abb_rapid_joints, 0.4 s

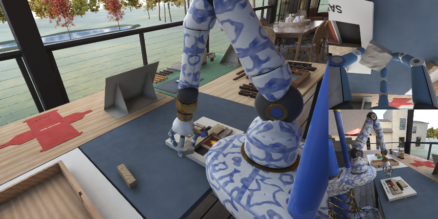R joints -15 24 -7 144 48 4 -105, 373 48 80, 16 3 -99, 40 91 10, 58, tips 0 -54 146, 25 16 146, -23 15 146. Torso joints 583. Base. Camera -72 534 600, 65 -61 -46, -71 -69 -10
MoveAbsJ [-14.6,24.0,-6.8,143.7,48.2,4.3,-105.0], vmax, fine, tool0;
g_MoveTo 58.4;
Set_thumb [0.0,-54.2,146.3];
Set_index [25.1,16.1,146.2];
Set_middle [-23.4,14.7,145.8];
Set_torso [582.9];
Set_base [0.0,0.0,0.0];

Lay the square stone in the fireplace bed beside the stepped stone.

MoveAbsJ [-13.8,25.7,-18.9,141.9,31.2,16.0,-117.6], vmax, fine, tool0;
g_MoveTo 43.7;
Set_thumb [0.0,-43.2,146.3];
Set_index [19.6,6.1,143.0];
Set_middle [-23.5,8.6,144.8];
Set_base [-0.2,0.2,0.0];
